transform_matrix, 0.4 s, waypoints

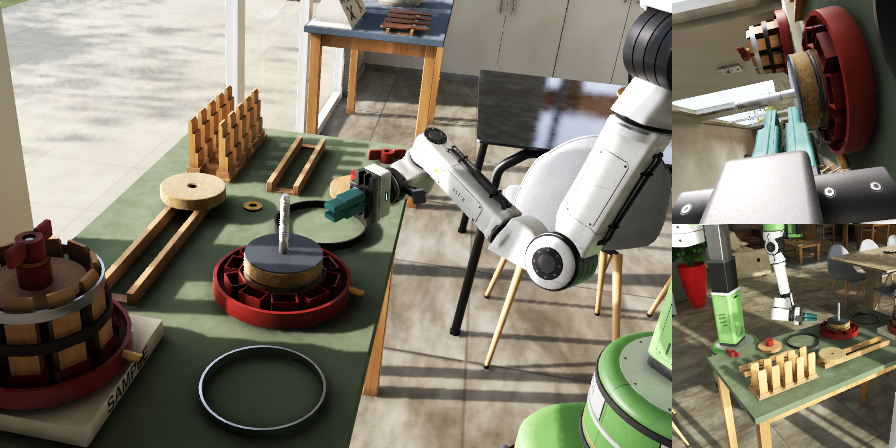R 681 -342 106, 98 19 -9, -9 -2 -100, 10. Base. Camera 1296 647 692, -47 -75 -47, -86 50 7
matrix: 0.195 -0.093 0.976 0.681 -0.981 -0.018 0.195 -0.342 0.000 -0.996 -0.094 0.106; gripper: 0.010
base: 0.000 0.000 0.000

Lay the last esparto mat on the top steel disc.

matrix: -0.215 -0.156 0.964 0.718 -0.977 0.040 -0.211 -0.451 -0.005 -0.987 -0.161 0.105; gripper: 0.050
